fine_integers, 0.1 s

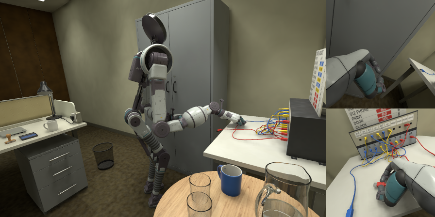R 626 -414 789, 72 10 -69, 14 -99 1, 1, tips 24 42 134, 27 72 135, 9 55 79. L 345 -118 756, 68 -54 -49, -61 -79 1, 5, tips 24 -40 133, 26 -77 135, 8 -54 93. Base. Camera -305 -1346 1251, 30 92 -24, 94 -33 -7
62633,-41402,78918,-28333,-2042,-12201,85,2423,4230,13366,2694,7167,13543,907,5543,7874,34542,-11831,75606,23282,-7940,13520,509,2407,-4007,13320,2637,-7700,13502,845,-5413,9258,0,0,0

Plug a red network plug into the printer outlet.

62475,-41519,78472,-28431,-1774,-12194,0,2679,6282,12329,3097,5271,12419,908,5544,7865,34532,-11817,75573,23283,-7939,13519,513,2361,-4018,13333,2558,-7700,13582,842,-5442,9214,3,3,1
